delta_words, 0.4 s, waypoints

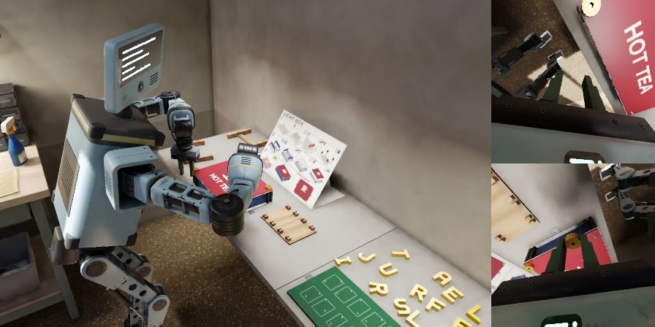R -11 846 1175, -10 98 17, -96 -5 -28, 25. L -245 854 1346, 0 100 -1, 97 0 -23, 34. Base. Camera 1842, 0 51 86, 100 -1 0

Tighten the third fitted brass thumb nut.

R left 51 up 4 away 23 tipaway 4 ccw 13 tipright 1 close 25 L tipaway 0 B500500500
